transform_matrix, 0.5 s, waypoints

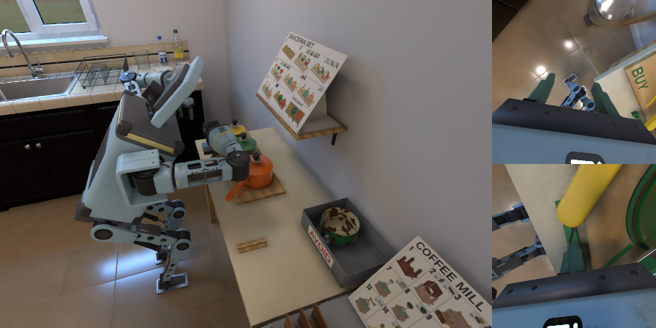R 385 36 790, 0 0 -100, 100 0 0, 0. L 299 424 885, -1 0 -100, 66 -75 -1, 70. Base. Camera 212 -1022 1602, 24 75 -62, 95 -32 -1
right matrix: 0.004 1.000 0.000 0.385 1.000 -0.004 0.002 0.036 0.002 0.000 -1.000 0.790; gripper: 0.000
left matrix: 0.749 0.663 -0.010 0.299 0.663 -0.749 0.004 0.424 -0.005 -0.010 -1.000 0.885; gripper: 0.070
base: 0.000 0.000 0.000

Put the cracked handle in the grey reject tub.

right matrix: 0.004 1.000 0.000 0.374 1.000 -0.004 -0.006 0.036 -0.006 0.000 -1.000 0.786
